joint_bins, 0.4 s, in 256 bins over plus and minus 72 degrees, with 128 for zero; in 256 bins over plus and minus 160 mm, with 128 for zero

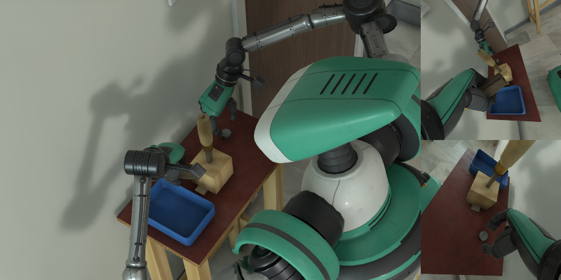R joints 121 55 -119 102 114 -51 -42, 519 -179 55, -5 -17 -98, 23 96 -17, 40, tips 14 19 124, 24 74 125, 6 74 125, -10 41 66, -21 40 59. L joints 66 51 -28 128 90 -90 -3, 424 117 223, 0 0 -100, -39 92 0, 0, tips 15 -41 123, 21 -52 124, 5 -47 123, -13 -47 122, -28 -54 108. Torso joints 141. Base. Camera -262 740 1493, 42 -46 -78, -80 -59 -9

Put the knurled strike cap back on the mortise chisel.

127 128 128 128 128 129 128 107 128 128 128 128 128 128 128 128 128 128 128 128 128 128 128 128 128 128 128 128 128 128 0 128 128 128 128 128 128 128 128 128 128 128 128 128 128 128 128 128 128 128
